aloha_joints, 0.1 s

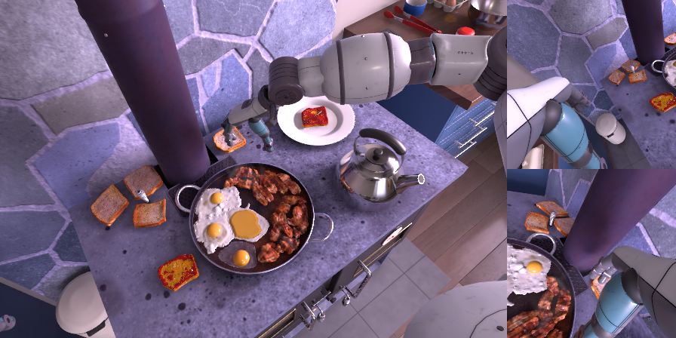R joints 145 42 -114 98 93 -49 25, 811 -110 132, -6 -3 -100, 84 54 -7, 101, tips 21 -2 154, 34 119 155, 9 119 154. L joints 44 84 31 123 89 -98 30, 515 482 334, 0 0 -100, -100 0 0, 119, tips 21 14 152, 30 -130 154, 6 -130 154. Torso joints 366. Base. Camera 268 185 839, 52 -28 -80, -56 -82 -7
[0.777, 1.471, 0.544, 2.141, 1.556, -1.718, 0.522, 1.00, 0.021, 0.014, 0.152, 0.030, -0.130, 0.154, 0.006, -0.130, 0.154, 2.536, 0.725, -1.982, 1.713, 1.618, -0.864, 0.440, 0.85, 0.021, -0.002, 0.154, 0.034, 0.119, 0.155, 0.009, 0.119, 0.154, 0.366, 0.000, 0.000, 0.000]

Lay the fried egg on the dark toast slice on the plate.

[0.775, 1.467, 0.544, 2.142, 1.554, -1.718, 0.522, 1.00, 0.021, 0.014, 0.152, 0.030, -0.130, 0.154, 0.006, -0.130, 0.154, 2.498, 0.692, -1.939, 1.720, 1.661, -0.824, 0.322, 0.84, 0.021, -0.002, 0.154, 0.034, 0.119, 0.155, 0.009, 0.119, 0.154, 0.368, 0.000, 0.000, 0.000]
